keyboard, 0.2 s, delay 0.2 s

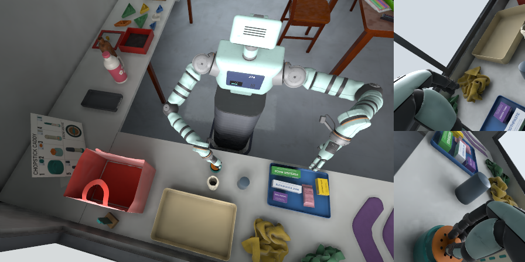R 32 1119 291, -1 100 1, 78 1 -62, 6, tips 11 28 105, 19 46 105, 4 48 106. L 432 789 225, 0 100 0, 52 0 86, 81, tips 13 10 103, 18 -89 104, 3 -90 105. Base. Camera 1183, -7 91 42, 100 7 0

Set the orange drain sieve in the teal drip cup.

R> a1 f9 s1 x6
